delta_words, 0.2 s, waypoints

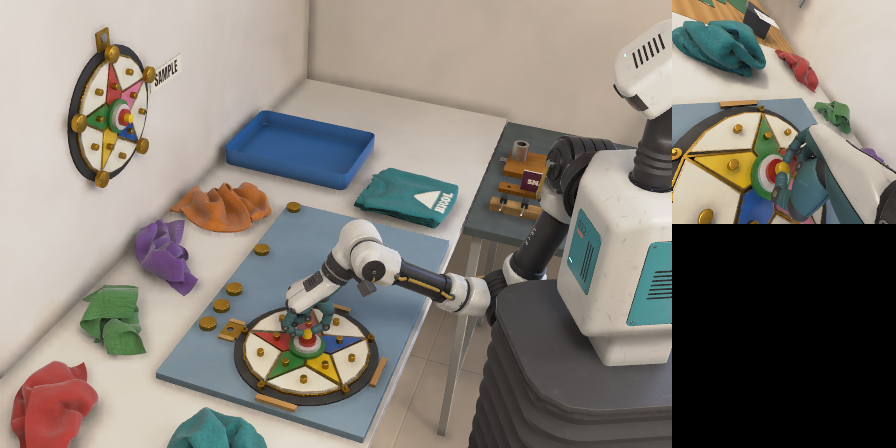R 0 1074 1215, 1 100 0, -96 1 -28, 6, tips 18 32 107, 18 60 108, 6 45 63, -10 43 56, -22 42 51. Base. Camera 1938, 3 55 83, 100 -5 0

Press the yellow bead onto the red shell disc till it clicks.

R down 1 close 6t501503498i501495498m500500500r500500500l501499501 B500500500
